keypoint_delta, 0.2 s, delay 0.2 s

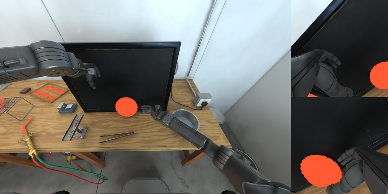R -28 540 401, -96 22 15, 23 41 88, 60, tips 12 3 105, 18 75 105, 4 75 105, -11 76 102, -23 77 91. L -229 270 367, 0 99 17, 3 17 -99, 60, tips 13 -3 104, 17 -76 105, 3 -76 105, -10 -76 102, -23 -76 91. Base. Head 0 46. Camera 1430, 0 72 70, 100 0 0

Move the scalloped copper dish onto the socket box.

R502510496498492501502499507t500500500i500500500r500500500l500501500 L501501500499499505499500496t500500500i500500500m500500500r500500500l500499500 B500500500 E499500
